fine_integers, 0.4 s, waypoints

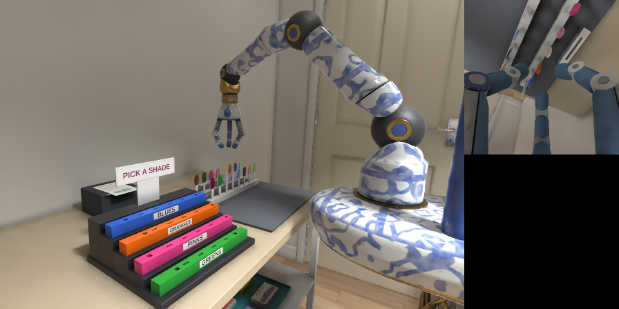R 592 -88 178, -1 2 -100, 100 -1 -1, 35, tips 0 -26 147, 22 13 146, -22 13 146. Base. Camera 28 758 325, 53 -83 -18, -84 -55 3
59210,-8837,17789,-22117,-21975,-114,3525,0,-2562,14651,2228,1290,14620,-2199,1291,14647,0,0,0

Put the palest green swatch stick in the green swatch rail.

60981,-19839,13163,-22173,-22263,-117,3494,0,-2544,14652,2184,1299,14613,-2214,1288,14642,-9,-3,1
